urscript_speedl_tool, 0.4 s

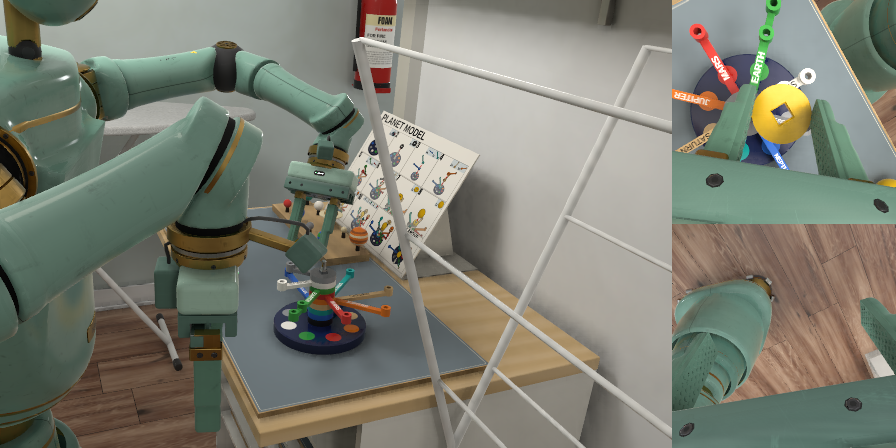R -91 356 516, 0 100 0, 15 0 -99, 110. L -17 421 1011, -17 86 -48, -95 -1 32, 43. Base. Camera 601, 2 36 93, 100 -7 0

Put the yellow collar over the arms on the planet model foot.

speedl(in_tool([0.000, 0.000, 0.000, 0.00, 0.00, 0.00]), a=5) # right
rq_move(0) # right
speedl(in_tool([-0.025, -0.054, 0.011, 0.00, 0.00, 0.00]), a=5) # left
rq_move(178) # left
set_base([0.000, 0.000, 0.000])
